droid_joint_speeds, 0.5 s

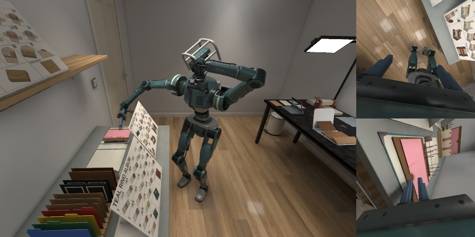R joints 71 72 -122 53 19 60 -35, 477 -518 881, 64 62 -46, 33 32 89, 12. L joints 152 42 -111 111 139 -97 64, 313 163 1270, 0 0 -100, 0 -100 0, 110. Torso joints 440. Base. Camera 1054 663 1649, -66 -57 -50, -66 75 2

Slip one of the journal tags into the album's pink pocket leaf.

[0.55, 0.38, 0.05, 0.47, -0.70, -0.17, 0.67, 0.89, 0.00, 0.00, 0.00, 0.00, 0.00, 0.00, 0.00, 0.00, 0.000, 0.000, 0.000, 0.000]
